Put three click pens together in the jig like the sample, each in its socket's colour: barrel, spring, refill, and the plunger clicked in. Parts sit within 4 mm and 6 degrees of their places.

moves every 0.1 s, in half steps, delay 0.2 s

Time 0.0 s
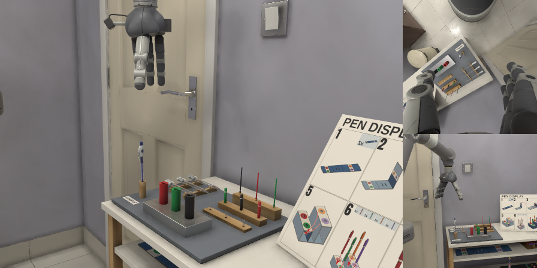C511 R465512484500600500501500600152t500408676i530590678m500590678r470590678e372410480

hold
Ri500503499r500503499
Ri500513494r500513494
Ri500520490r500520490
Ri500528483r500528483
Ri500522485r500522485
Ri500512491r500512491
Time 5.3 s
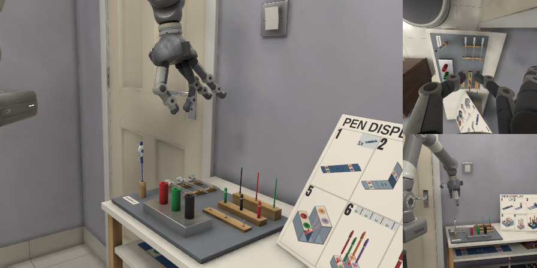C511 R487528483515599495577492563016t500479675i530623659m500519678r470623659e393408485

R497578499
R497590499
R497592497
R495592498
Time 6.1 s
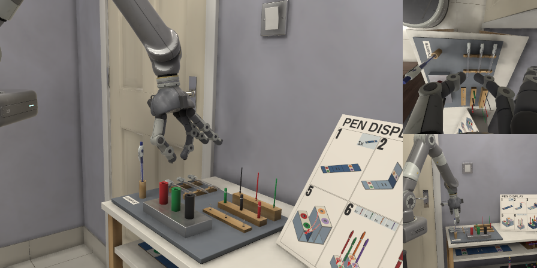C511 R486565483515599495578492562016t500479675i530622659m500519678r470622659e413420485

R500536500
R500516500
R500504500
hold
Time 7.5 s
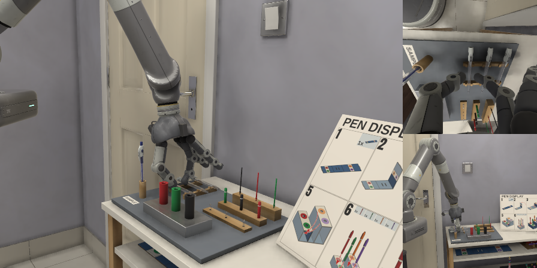C511 R487579482516599494578491562016t500479675i530622659m500519678r470622659e422428486

R502512499
hold
hold
Rt500503501i500502498m500496500r500502498
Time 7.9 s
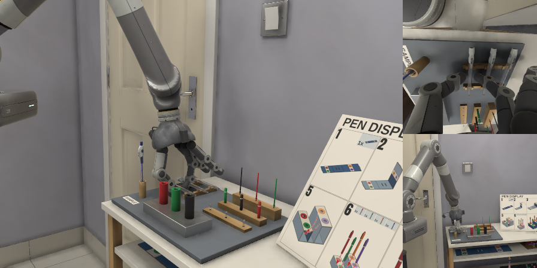C511 R488582481516599494578491562016t500479675i530622659m500519678r470622659e424430486

Rt500504501m500495500
Rm500495500
Rt500505500i500503497m500495500r500503497
Rt500506500m500495500
Rt500506500m500499500
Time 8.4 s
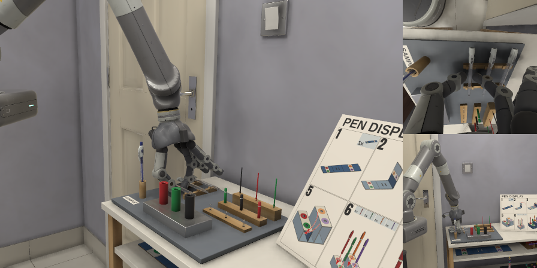C511 R487581481516599494578491562010t500481676i530621660m500515678r470621660e424430486

Rt500506499
Rt500503498i500503497m500494497r500503497
Ri500500499m500492497r500500499
Rt500503498i500498501m500491497r500498501
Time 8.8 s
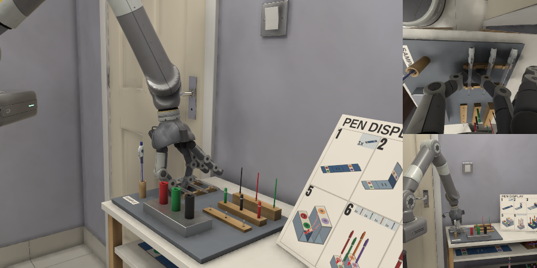C511 R487581481516599494578491562006t500485677i530621660m500515679r470621660e424430486

Ri500499501m500493498r500499501
Ri500501499r500501499
Ri500502498r500502498
R500498500
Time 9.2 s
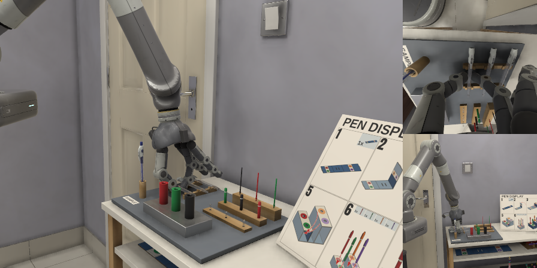C511 R488582481516599494578491562005t500484676i530616665m500513678r470616665e424430486

R500482500i500497502r500497502
R501460497502500499500i500495504r500495504
R502440495510506498500
R502430490521516497500
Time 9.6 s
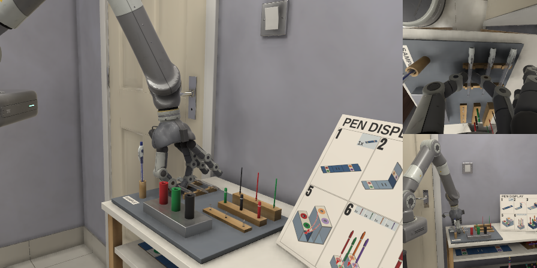C511 R488579481516599494578491562005t500484676i530616664m500513678r470616664e421427485

R501418482532524499500i500499500r500499500e445460426
R499410478542528497500i500501499r500501499e438460429
R497408473548532494500i500500499r500500499e438464433
R496412467550534495500i500499501r500499501e441470441
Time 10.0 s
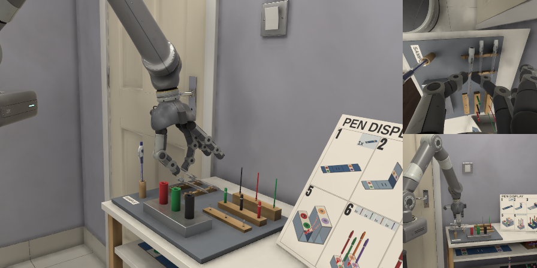C511 R488563479518598509585480549005t500484676i530611667m500513678r470611667e410419472

R495432463550534495500
R491454465550534495500
R489472465552534494500
R487480466552534494500
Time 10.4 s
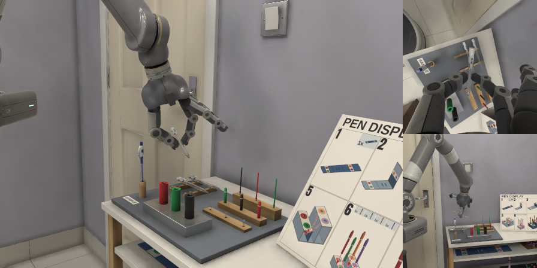C511 R487546473528589537592464516005t500484676i530611668m500513678r470611668e398414459

R486486464554536494500i500501499r500501499
R486488463553536492500
R484492459551536493500
R482496460552536494500i500499500r500499500
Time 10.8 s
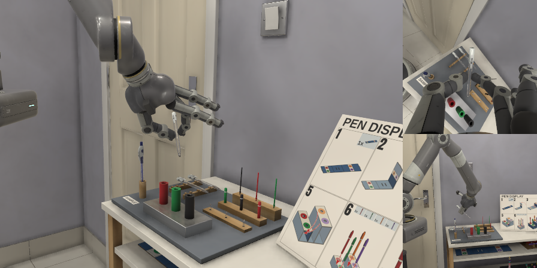C511 R484541466545568558589461477005t500484676i530611668m500513678r470611668e394418443

R480498461554536494500
R481498462553536492500
R482500464551536493500
R484504468552536494500
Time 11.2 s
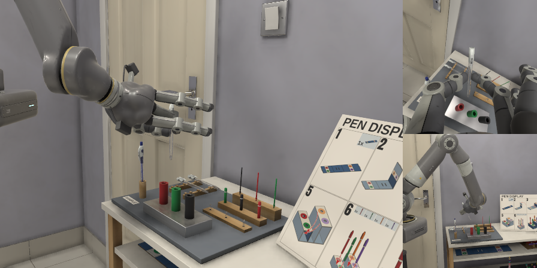C511 R481539457564542564576474441005t500484676i530610668m500513678r470610668e389426427

R485514472546532495500
R490528472533524496500
R495538478518512496500
R500542489508504499500
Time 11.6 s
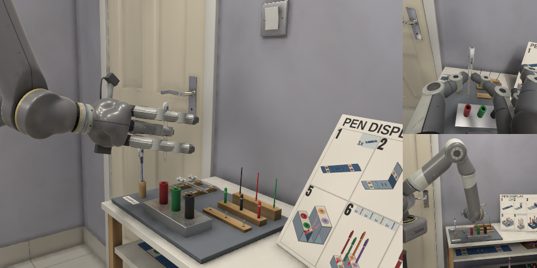C511 R478540450581517556558496418005t500484676i530610668m500513678r470610668e386438412

R502532495
R502516499
hold
hold
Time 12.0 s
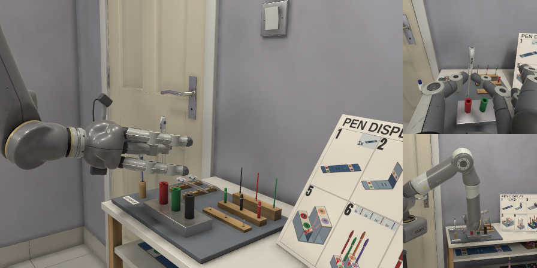C511 R478548447583513554555500416005t500484676i530610668m500513678r470610668e387446407

hold
R498512501497500499500
R498526501
R498538501499500498500
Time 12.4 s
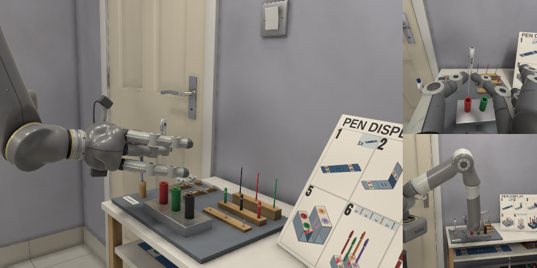C511 R478549448583514554555499416005t500484676i530610668m500513678r470610668e387447407

R500544500
R500546500
R500544500
R500534500
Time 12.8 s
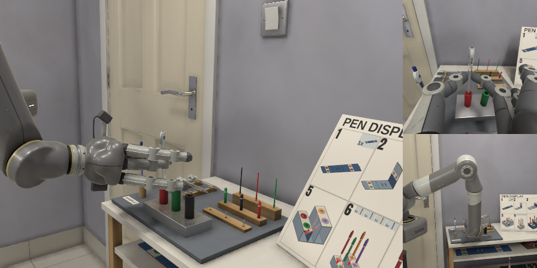C511 R478558448583513554555498416005t500484676i530610668m500513678r470610668e389456402

R500524500
R498514501
hold
hold
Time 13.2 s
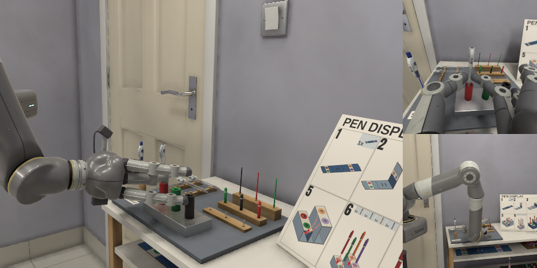C511 R478564448583513554555499416005t500484676i530610668m500513678r470610668e391461400

hold
Rt500503499m500495498
R499498498t500501500m500498500
Rt500499500m500501500
R497496499t500498500m500502500
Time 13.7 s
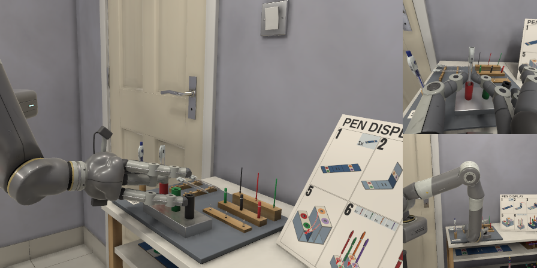C511 R478564448583513554555498416005t500484676i530610668m500513679r470610668e390461400

R490486493t500496500m500503500
R481472487t500495500m500504500
R476458486t500496500i500507495m500505500r500507495
R479444487t500498500i500510493r500510493
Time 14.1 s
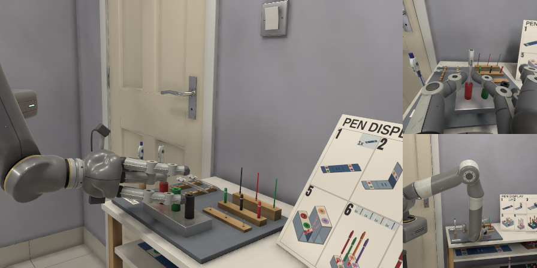C511 R476561446583513554555498416012t500481676i530610668m500516679r470610668e388458401

R488422492i500510493r500510493
R496408500i500508494r500508494
R506410513496496500500i500505496m500500499r500505496
R514420522487488501500i500503497r500503497
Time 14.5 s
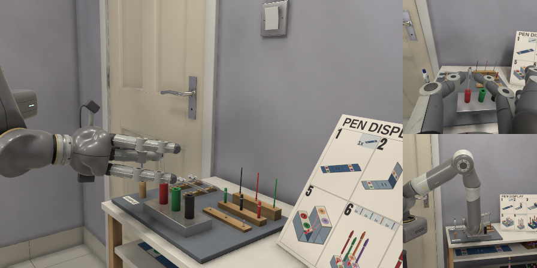C511 R472545444583514554554498416017t500479676i530621660m500519679r470621660e383442408

R521448528473476503500
R523474532460466504500i500501499r500501499
R527490536454462505500
R529496542454462505500
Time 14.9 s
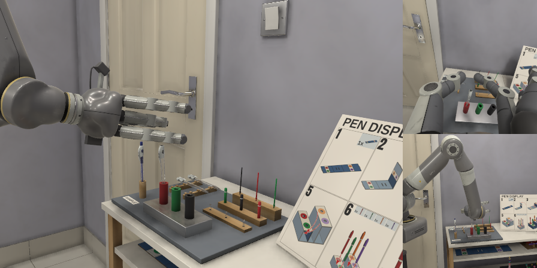C511 R476533450573527563568485428017t500479676i530624657m500519678r470624657e384426423

R531500545454462505500
R531500545452462506500
R532500547452462506500
R531500550451462504500
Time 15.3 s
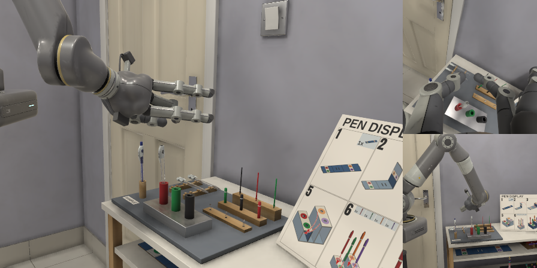C511 R482533460552553567585467460017t500479676i530624657m500519678r470624657e390419437

R530500548451462504500
R529502546452462506500
R528508542452464506500
R526514543452464506500
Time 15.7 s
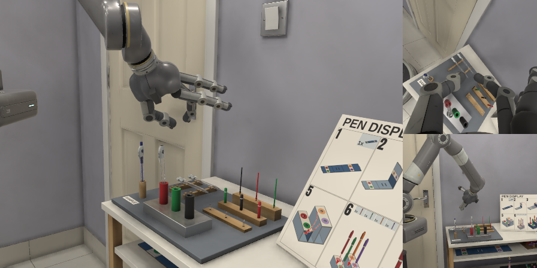C511 R488534470531577556593463499017t500479676i530624657m500519678r470624657e396415451

R521524543454464505500
R520538541459466505500
R517560538465474505500
R513580534473480503500
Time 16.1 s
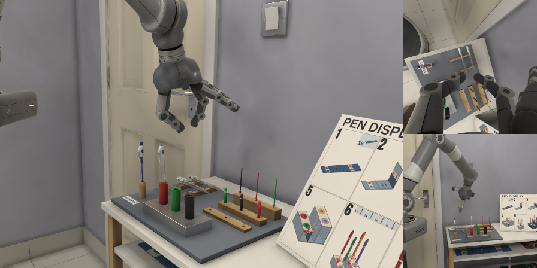C511 R493540479515593533589473536017t500479676i530624657m500519678r470624657e404416464

R506590528477482502500
R503592523477482502500
R502590519478484501500
R501584517481486502500
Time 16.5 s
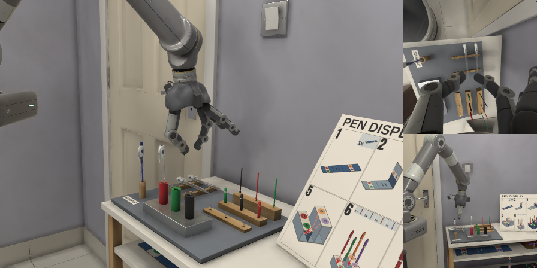C511 R495559485509598517583483553017t500479676i530624657m500519678r470624657e416424472

R499564512486488502500
R499540507489492500500
R499518503
R499506503
